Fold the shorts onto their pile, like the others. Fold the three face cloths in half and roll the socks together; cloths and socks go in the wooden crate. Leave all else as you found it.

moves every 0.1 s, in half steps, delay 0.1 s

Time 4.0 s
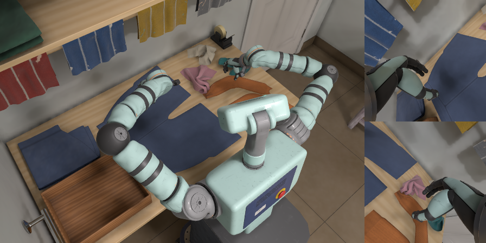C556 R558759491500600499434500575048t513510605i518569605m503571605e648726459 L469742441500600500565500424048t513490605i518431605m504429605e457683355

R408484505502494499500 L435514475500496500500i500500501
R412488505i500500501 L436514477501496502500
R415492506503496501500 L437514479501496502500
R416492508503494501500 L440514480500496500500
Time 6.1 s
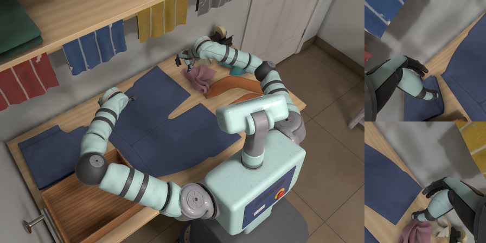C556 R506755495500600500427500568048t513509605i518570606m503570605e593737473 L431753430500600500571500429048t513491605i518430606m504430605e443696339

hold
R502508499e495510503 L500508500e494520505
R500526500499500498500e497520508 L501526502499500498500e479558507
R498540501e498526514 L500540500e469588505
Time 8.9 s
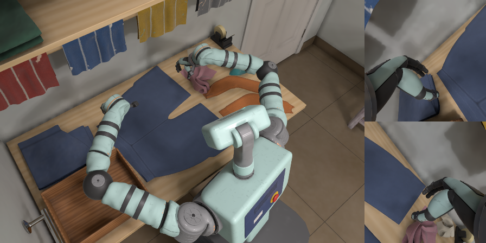C556 R506765495500600501427500568048t513509605i518570606m503570605e596740477 L432763430500600500570500429048t513491605i518430606m504430605e441723338

R534496518500506500500 L520498535503506501500 B497503516
R528496515500506500500 L517496527503506501500 B497502513
R522496511500504500500 L513496520 B498501511
R518498509500504500500 L510496515500502500500 B499501508
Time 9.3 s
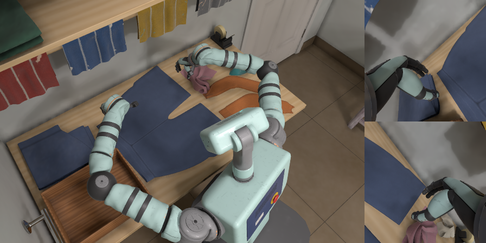C556 R506765495500600500427499568048t513509605i518570606m503570605e596739476 L431763430500600500571500429048t513491605i518430606m504430605e444724338

R512498505 L506498511500502500500 B499500505
L502498504
hold
hold
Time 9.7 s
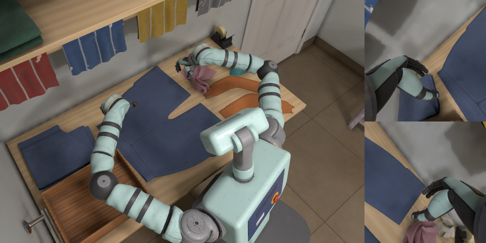C556 R506765496500600500427500568048t513509605i518570606m503570605e596738475 L431763430500600500571500429048t513491605i518430606m504430605e445724338

hold
R501498497 L501500497
R499510498e493514504 L499512498e495526507
R497530499499500498500e490532507 L499530498499500498500e487554509
R497546499e491546509 L497548499e480570510
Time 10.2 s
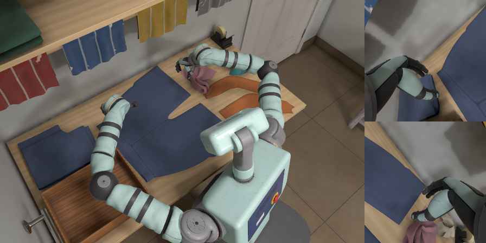C556 R506766496500600500427500568048t513509605i518570606m503570605e596739475 L431764430500600500571500429048t513491605i518430606m504430605e445726339

R497552499e497548511 L496554500e480572508
R499544498e497546511 L499544498e480564508
R503532496e494542510 L502534495e481556507
R504526495e496538509 L503526494e483550507
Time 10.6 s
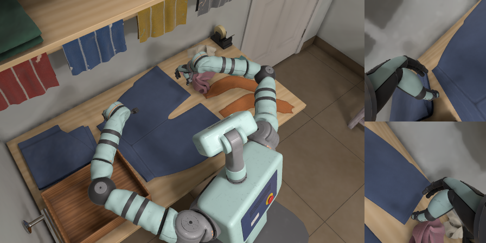C556 R505779496501600500427501568048t513509605i518570606m503570605e596749478 L431776431501600499571499429048t513491605i518430606m504430605e440741340

R504518495e496534509 L506516495e484544508
R504504495501500502500e495530507 L504504495501500502500e486534507
R503492496 L502492495e494516505
R502490495
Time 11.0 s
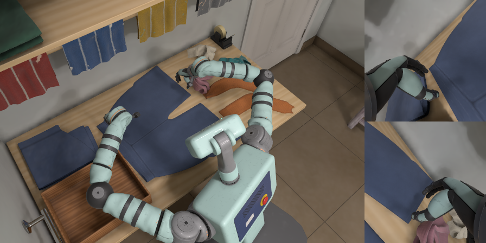C556 R506784496500600500427500568048t513509605i518570606m503570605e596756479 L431781430500600500571500429048t513491605i518430606m504430605e436750340

hold
L503502496
hold
R498508501e491512505 L497510499e498514505
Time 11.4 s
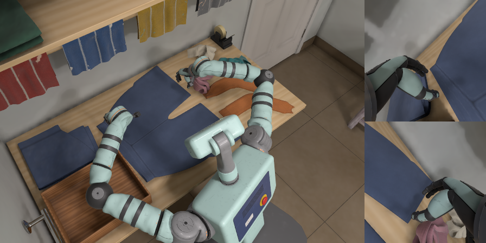C556 R506782495499600500427499568048t513509605i518570606m503570605e597755479 L432779430500600500571500429048t513491605i518430606m504430605e436750340

R497524499499500498500e490528507 L497526499499500498500e490534507
R497540499e488544511 L497542499e483552511
R498540501e490550512 L497542499e480554510
R501524497e496540509 L501524497e484540508
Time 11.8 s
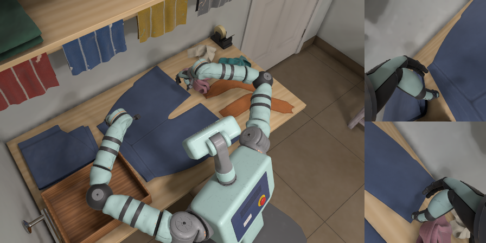C556 R506789496501600500427501568048t513509605i518570606m503570605e596760480 L431786430501600499571499429048t513491605i518430606m504430605e434756341

R505502493501500502500e496520505 L506500495501500502500
R505488493 L507486492
R505490493501500502500
hold
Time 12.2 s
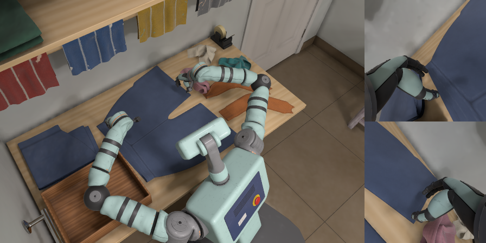C556 R506791496500600500427500568048t513509605i518570606m503570605e596765481 L431789430500600500571500429048t513491605i518430606m504430605e432761342

R498502501
Lm500501500
R489498508 L496498502t500496500i500504500m500505500
R475496522 L490498507
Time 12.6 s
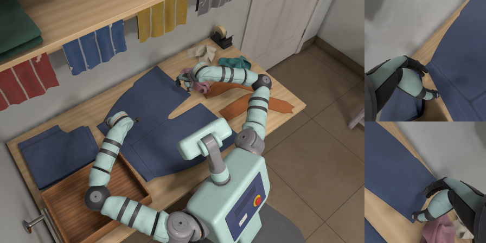C556 R506791496500600500427500568048t513509605i518570606m503570605e597765481 L431789430500600500571500429048t513491605i518430606m504430605e432761342

R463498537 L484500513502502499500i500504500
R454502546 L479504516t500496499i500503499
R449502549502500499500 L477506516500502500500t501487498i500509499m500505499
R447500550 L476506519501502502500t500497500i500503500m500502500
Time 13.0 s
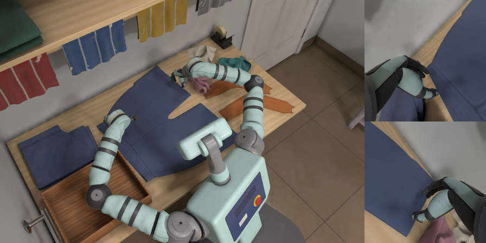C556 R498792504500600499427500568048t513509605i518570606m503570605e587769483 L428789433501600500570500429039t513487605i518435606m504435605e433762344

R446502553 L475508522501502502500t500502500i500498500m500499500
R445504554 L475512522500504500500
R446506553 L474516523
R448508552 L472518524
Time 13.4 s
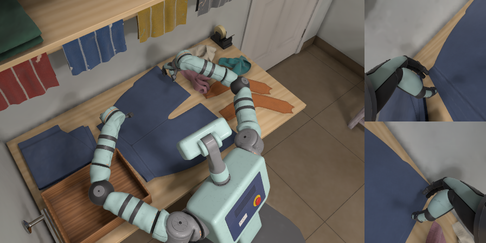C556 R486793516500600499427501568048t513509605i518570606m503570605e572774484 L422792439501600499569499427035t513484604i518436605m504436605e434765348

R453510547 L476520524503502501500
R457510543503500501500 L478520523
R461516538 L479522520501502502500
R465528532 L481528519500504500500
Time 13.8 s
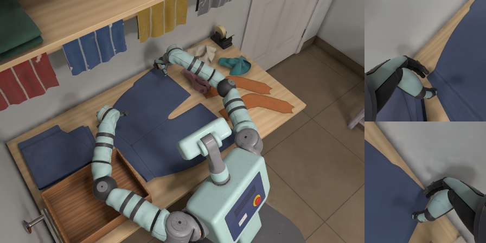C556 R475796527501600499427501568048t513509605i518570606m503570605e556775482 L416797445501600500568500426038t513486604i518435605m504435605e436768354

R471536526 L481530516
R477536521 L484530513501502502500
R487524514 L493520508
R497508504 L498506501
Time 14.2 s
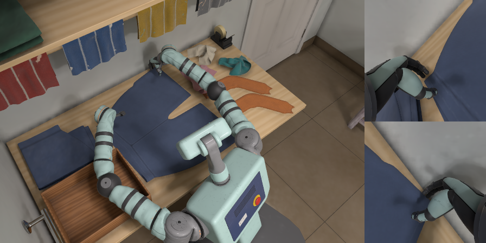C556 R468804534500600499427501568048t513509605i518570606m503570605e545776478 L412804449501600500566499425038t513486604i518435605m504435605e438772358

hold
R503496494500500500500
hold
hold
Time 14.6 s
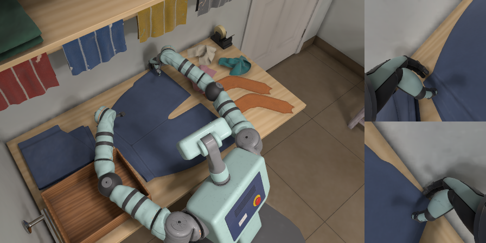C556 R468805535500600500427500568048t513509605i518570606m503570605e544776477 L412805450500600500566500425038t513486604i518435605m504435605e439773359

hold
hold
R504494491 L502496495
hold
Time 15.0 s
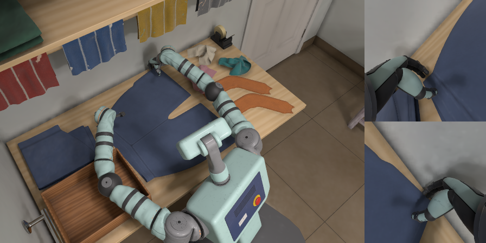C556 R467805535500600500427500568048t513509605i518570606m503570605e543776477 L412805450500600500566500425038t513486604i518435605m504435605e439773359

hold
hold
R502500495 L503500496
R501508497 L503506494
R501516497 L505508493
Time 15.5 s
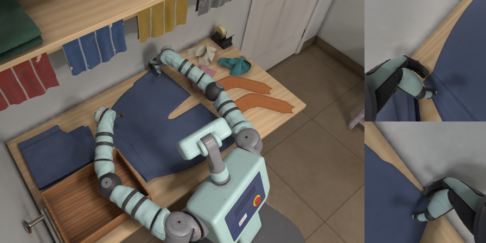C556 R467805535500600500427500568048t513509605i518570606m503570605e544776477 L412805450500600500566500425038t513486604i518435605m504435605e439773358

R501518497 L503506494
R501514497 L503502494
R503508496
R503504496
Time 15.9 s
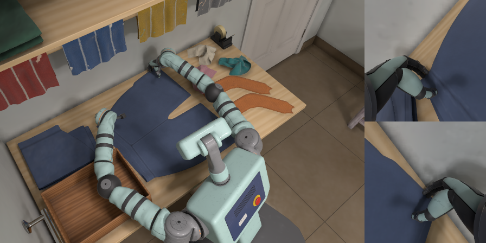C556 R467809535501600500427501568048t513509605i518570606m503570605e544778477 L412807449500600500566500425038t513486604i518435605m504435605e438774357

R503502496 L501498497
R504502495 L501500497
hold
R503502496 L501500497
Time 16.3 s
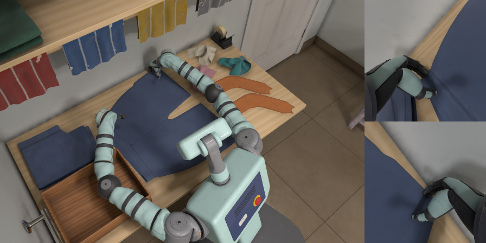C556 R467810535500600500427500568048t513509605i518570606m503570605e544779477 L412808449500600500566500425038t513486604i518435605m504435605e438774357

Ri500500499 L501500497
Rt500500499
L502500499
R503504496
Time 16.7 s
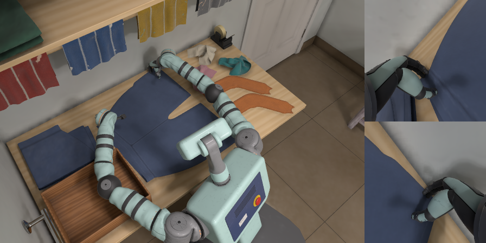C556 R467811535500600500427500568048t513509605i518570605m503569605e544779477 L412808449500600500566500425038t513486604i518435605m504435605e438774357

Rt500501500 L503498496
R504502495 L503498496
hold
Ri500500501
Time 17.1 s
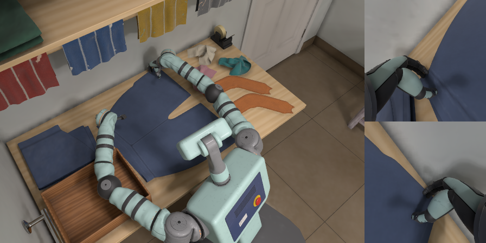C556 R467811535500600500427500568049t512509604i518570605m503570605e544779477 L412809449500600500566500425038t513486604i518435605m504435605e438775357

hold
hold
L501500497
Rt501501501 L501504497
L501504497
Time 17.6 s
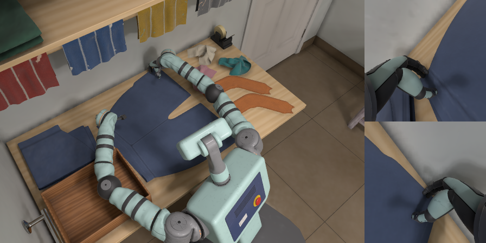C556 R467811535500600500427500568048t512509604i518570606m503570605e544779477 L412809448500600500566500425038t513486604i518435605m504435605e438775357

hold
L500498500
Ri500499500 L500500500
hold
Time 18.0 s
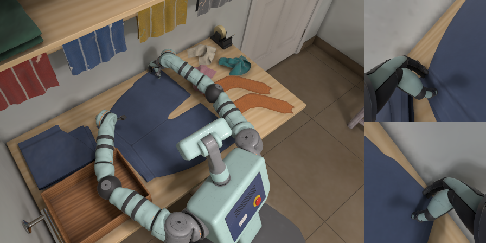C556 R467811535500600500427500568048t513509605i518570606m503570605e544779477 L412810449500600500566500425038t513486604i518435605m504435605e438775357

L501500497
L501502497
hold
Rt501501499
Ri500499499
Lt499501501
Rm500500501 Li500500501
hold
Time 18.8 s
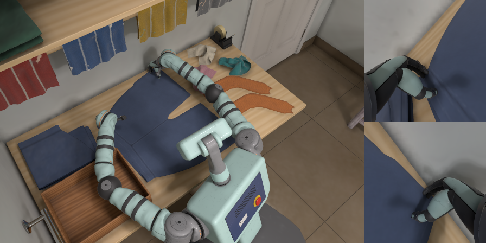C556 R467811535500600500427500568048t513509604i518569605m503570605e544779477 L412810449500600500566500425037t513486605i518436605m504435605e438776357

Rt500505500i500495500m500496500 Lt500496500i500504500m500504500
Ri500495501m500495500 Lt500494500i500506500
Rt500505501i500495501m500495500 Li500507499m500505500
Rt500505500i500495500m500495500 Lt500494499i500506499m500505500
R503504496i500495500m500495500 Lt500494499i500506499m500504500
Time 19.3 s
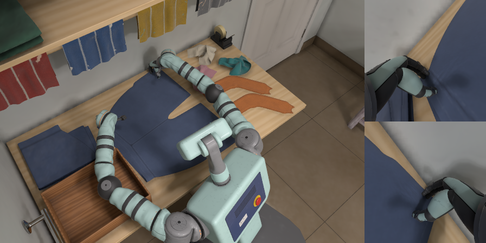C556 R467811535500600500427500568041t513512604i518565605m503566605e544779477 L412810449500600500566500425031t513483605i518440606m504439605e438776357

Rt500505500i500495500m500495500 Lt500494499i500504500m500505500
Ri500495500m500495500 L502502499i500504500m500505500
Rt500505500i500495500m500495500 Lt500495500i500504500
Rt500505500i500494500m500495500 Li500504500m500505500
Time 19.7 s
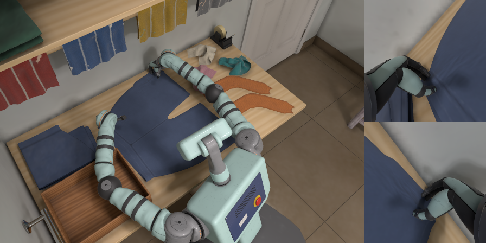C556 R467811535500600500427500568034t513515605i518560605m504561605e544779477 L412810449500600500566500425022t513480605i518445605m504444605e438776357

Rt500506500i500495500m500495500 L499504498t500495500i500504500m500505500
Ri500494500m500495500 Lt500494500i500505500m500505500
Rt500506500i500494500m500495500 Lt500493499i500505500m500505500
Rt499506500i500493500m500495500 L501502497t500492499i500505500m500505500
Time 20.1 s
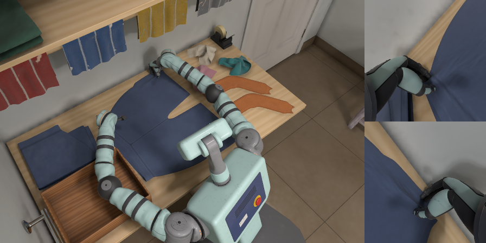C556 R467810535500600500427500568025t513517605i518555606m504555605e544779477 L412810449500600500566500425016t513478605i518449605m504449605e438776357

R502504499t499507499i500493499m500495500 Lt499497499i500505500m500505500
Rt499507499i500492499m500495500 L500504500i500506500m500506500
Rt499507499i500492499m500495500 Li500507499m500506499
Rt499502500m500495500 L501504497i500508498m500507499
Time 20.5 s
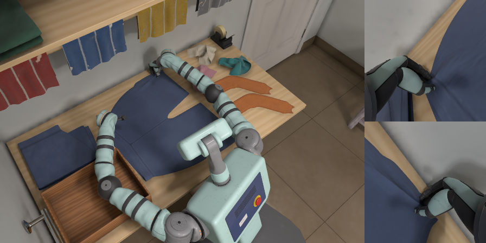C556 R467810535500600500427500568016t513521605i518550606m504550605e543779477 L412810449500600500566500425011t513477605i518454606m504453606e438776357

Ri500498499m500494500 L501502497t500492498i500506498m500503498
Rm500494500 Lt502478493i498513494m500506496
Rm500494499 L501504497t504466486i497521489m500510493
R505502497m500494499 Lt505464483i498522488m500511494
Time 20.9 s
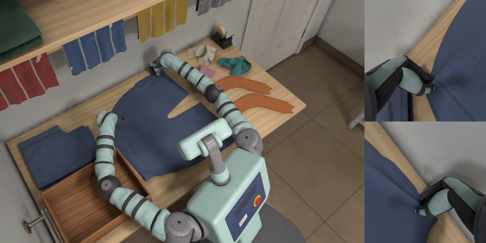C556 R467810535500600500427500568012t513521605i518548606m503544606e543779477 L412810449500600500566500425005t512476604i517459605m504457605e438776357

Rt500514496i499492497m500496497
Rt502527490i498483493m501494495 Li498522487
Rt504536483i498477488m501491494 Lt505465483i497523487m499510495
R501504497
